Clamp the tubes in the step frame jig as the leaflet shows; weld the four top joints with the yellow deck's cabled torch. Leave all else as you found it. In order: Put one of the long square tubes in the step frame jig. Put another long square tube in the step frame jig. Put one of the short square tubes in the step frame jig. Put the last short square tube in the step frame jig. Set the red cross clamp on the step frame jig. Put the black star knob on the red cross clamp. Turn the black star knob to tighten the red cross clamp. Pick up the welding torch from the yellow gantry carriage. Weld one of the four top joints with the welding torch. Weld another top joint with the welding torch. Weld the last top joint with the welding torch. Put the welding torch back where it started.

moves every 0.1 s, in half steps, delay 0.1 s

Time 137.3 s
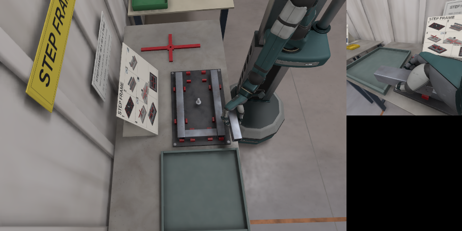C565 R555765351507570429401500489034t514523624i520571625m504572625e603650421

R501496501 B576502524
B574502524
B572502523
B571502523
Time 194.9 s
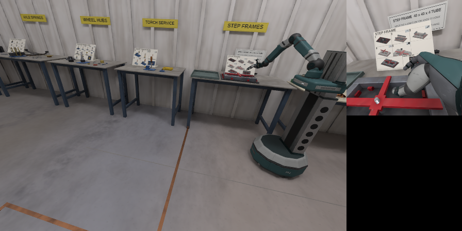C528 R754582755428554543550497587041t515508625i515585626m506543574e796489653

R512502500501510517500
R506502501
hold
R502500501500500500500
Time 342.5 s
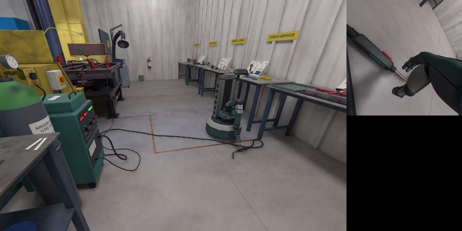C525 R717802663479597509533516407062t515508624i521585626m504585625e714658697

R518488502513464516500
R518486502513464516500
R518486505512464514500
R518488505512466514500
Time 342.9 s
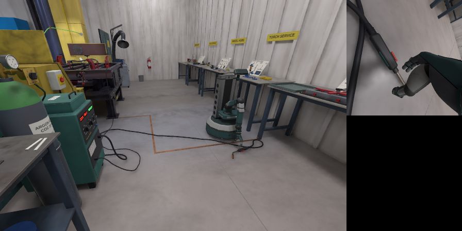C525 R720798664464593510555529422062t515508624i521585626m504585625e717655699

R518488505510464512500
R517486503510464512500
R517488503510464512500
R518488505510464512500
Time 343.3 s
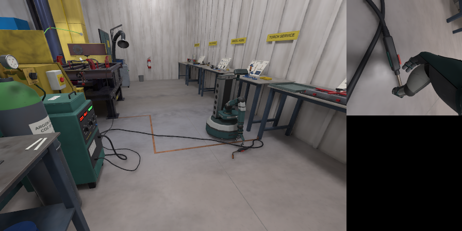C525 R723796665455589506568539438062t515508624i521585626m504585625e721653701

R516488506510464512500
R515488505512462511500
R517490503511462509500
R517492503511464509500
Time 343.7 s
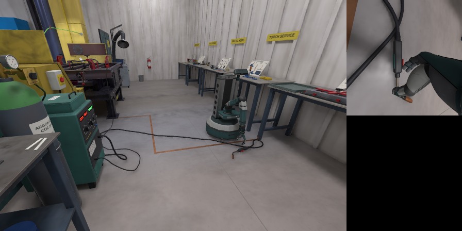C525 R726793665447585499579549462062t515508624i521585626m504585625e724651703

R517494503511464509500
R517494503510462508500
R518496505510462508500
R519496504510462508500
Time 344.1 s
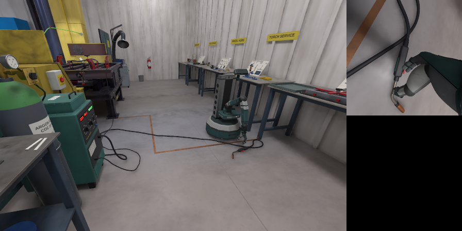C525 R729792666443582490582556488062t515508624i521585626m504585625e727651703

R517498503512462507500
R516500502511468505500
R510500501507482503500
hold
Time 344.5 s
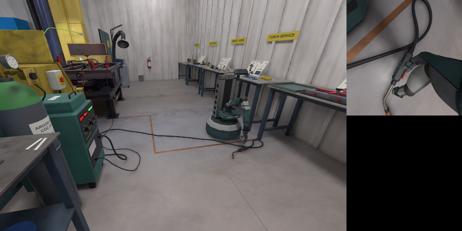C525 R732792666443580483580559510062t515508624i521585626m504585625e729652703

hold
R507502500504484502500
R514502500508468504500
R518502502511462505500
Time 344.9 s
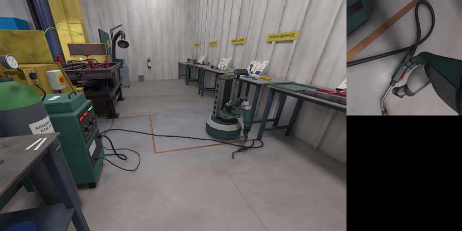C525 R733792666444580479577560521062t515508624i521585626m504585625e731653703

R518502502512462504500
R518502502512462504500
R519502500512462504500
R519502500512462504500
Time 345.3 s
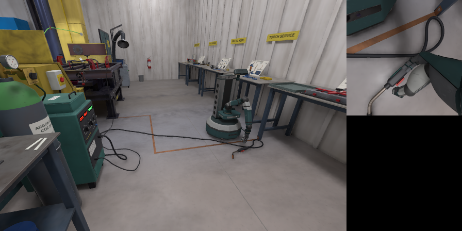C525 R738792666448580470566559546062t515508624i521585626m504585625e734655703

R517502501513462501500
R517502501513462501500
R517502501513462501500
R517502501514464500500
